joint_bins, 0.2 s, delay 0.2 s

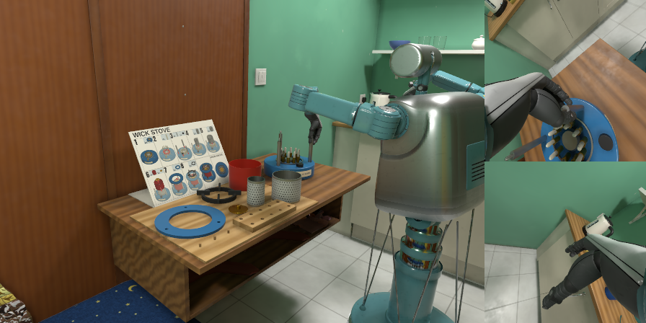R joints 73 99 -38 113 78 -84 44, 424 -521 283, 0 0 -100, 88 -48 0, 96, tips 15 -12 123, 21 106 124, 4 106 125. L joints 113 23 -100 82 107 -72 -17, 533 82 167, -10 36 -93, -25 89 37, 13, tips 15 -31 124, 21 -59 125, 3 -59 126. Torso joints 242. Base. Camera -561 1283 538, 77 -56 -29, -58 -81 2

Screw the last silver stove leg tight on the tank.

128 128 128 128 128 128 128 255 128 128 128 128 128 128 128 128 128 120 121 139 117 131 103 48 0 128 128 128 128 128 128 128 129 127 128 128 128 128
